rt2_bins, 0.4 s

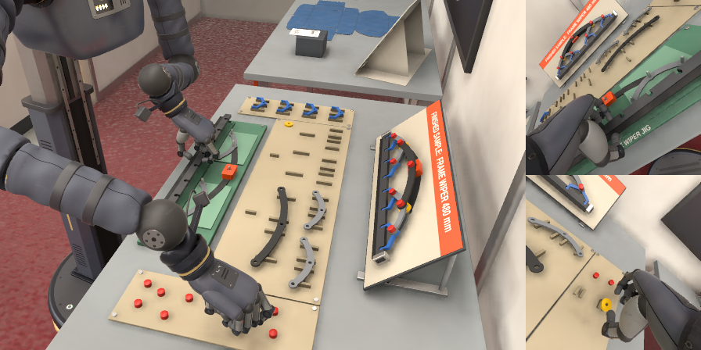R 634 -379 29, 0 0 -100, 98 18 0, 19, tips 17 23 107, 17 70 108, 6 44 74, -10 40 66, -22 39 59. L 329 -11 31, -8 5 -100, -98 -18 7, 14, tips 18 -27 107, 17 -66 108, 7 -45 63, -10 -43 56, -22 -42 51. Camera 865 -791 658, -34 74 -58, 90 43 2

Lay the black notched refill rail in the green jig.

0 128 128 128 128 128 128 205 128 128 128 128 128 128 128 128 128 128 128 128 128 128 128 125 129 123 126 151 127 255 128 128 128 128 128 128 128 128 128 128 128 128 128 128 128
